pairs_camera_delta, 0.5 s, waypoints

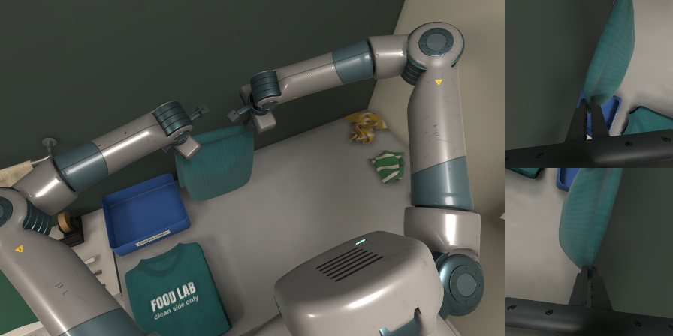R -11 -137 953, -18 17 97, -42 -91 9, 7. L -218 -55 901, -18 17 97, 73 68 2, 8. Base. Camera 1119, -4 -61 -79

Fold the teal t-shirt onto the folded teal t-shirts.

R: position x=+1 y=+0 z=+0 grip=-1 | L: position x=+0 y=+0 z=+0 rotation rx=+0.1 ry=-0.1 rz=+0.0 grip=-1 | base forward=+0 left=+0 turn_left=+0.0
